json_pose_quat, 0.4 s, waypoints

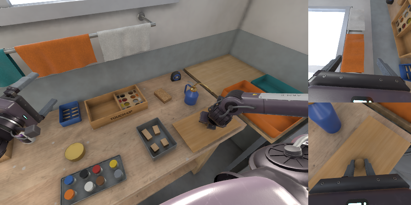R 373 -478 42, 34 -33 -88, -70 -72 0, 29. L 606 133 329, 78 -62 3, 6 3 -100, 110. Base. Head -27 47. Camera 126 -38 642, 61 -31 -73, -45 -89 0
{"right": {"position": [0.373, -0.478, 0.042], "rotation": [0.090, 0.899, -0.366, 0.225], "gripper": 0.029}, "left": {"position": [0.606, 0.133, 0.329], "rotation": [0.333, -0.283, 0.636, -0.636], "gripper": 0.110}, "base": [0.000, 0.000, 0.000], "head": [-0.472, 0.814]}

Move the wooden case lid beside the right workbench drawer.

{"right": {"position": [0.373, -0.476, 0.029], "gripper": 0.056}, "left": {"position": [0.605, 0.133, 0.330]}}
